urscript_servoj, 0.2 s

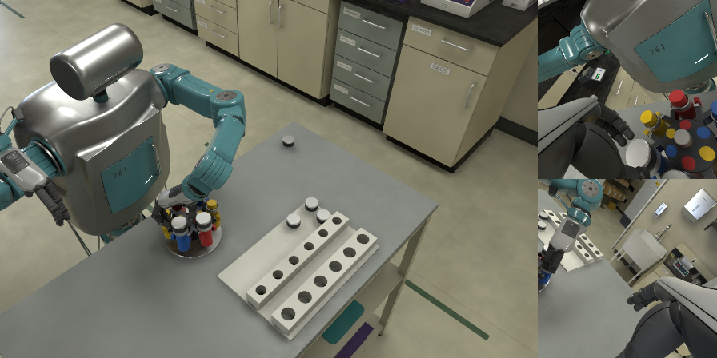R joints 143 77 -58 132 115 -115 60, 300 -314 321, 0 0 -100, 100 -1 0, 96, tips 15 -12 123, 21 106 124, 4 106 125. L joints 111 -5 -85 59 133 -93 -81, 439 -93 149, 0 0 -100, 85 52 0, 41, tips 16 -19 124, 21 -75 125, 4 -75 126. Torso joints 209. Base. Camera 1035 -568 1016, -40 59 -70, 83 56 1
servoj([2.5025, 1.3494, -1.0209, 2.2956, 2.0139, -2.0121, 1.0554]) # right
rq_move(0) # right
set_thumb([0.015, -0.012, 0.123]) # right
set_index([0.021, 0.106, 0.124]) # right
set_middle([0.004, 0.106, 0.125]) # right
servoj([1.9432, -0.0909, -1.4906, 1.0213, 2.3149, -1.6186, -1.4070]) # left
rq_move(145) # left
set_thumb([0.016, -0.019, 0.124]) # left
set_index([0.021, -0.075, 0.125]) # left
set_middle([0.004, -0.075, 0.126]) # left
set_torso([0.209])
set_base([0.000, 0.000, 0.0000])

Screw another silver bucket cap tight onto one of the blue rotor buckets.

servoj([2.5031, 1.3486, -1.0192, 2.2939, 2.0145, -2.0144, 1.0549]) # right
servoj([1.9868, 0.1212, -1.5424, 1.3798, 2.2532, -1.2159, -0.9006]) # left
set_thumb([0.016, -0.018, 0.124]) # left
set_index([0.021, -0.074, 0.125]) # left
set_base([0.000, 0.000, -0.0001])
